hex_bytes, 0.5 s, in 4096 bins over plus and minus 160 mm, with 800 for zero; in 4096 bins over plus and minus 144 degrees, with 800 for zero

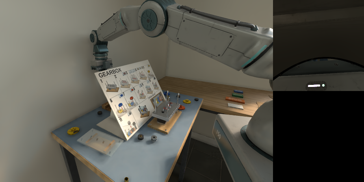R -186 210 680, 0 100 0, 57 1 82, 6. Base. Camera 1231, -1 37 93, 100 1 0

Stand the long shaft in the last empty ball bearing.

5C28EA299802802860FF0800800800
